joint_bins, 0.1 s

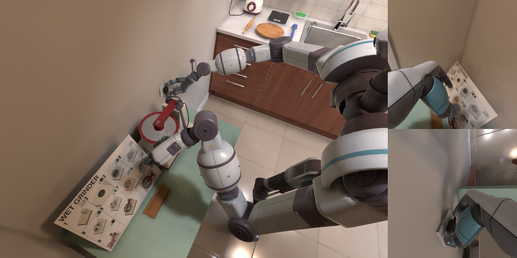R joints 59 56 -71 78 113 -23 125, 820 -345 148, 74 67 1, 4 -3 -100, 38, tips 21 18 153, 21 98 155, 8 54 92. L joints 30 9 -18 130 -30 -111 91, 634 213 361, 63 -11 -77, -18 -98 0, 32, tips 21 -22 153, 21 -94 155, 9 -54 92. Torso joints 553. Base. Camera 384 512 1030, 16 -56 -81, -94 -34 4

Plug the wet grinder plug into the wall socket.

125 133 130 132 129 129 126 84 128 126 128 128 129 129 128 128 129 128 128 128 128 128 128 128 70 128 128 128 128 128 128 128 128 128 128 128 128 128
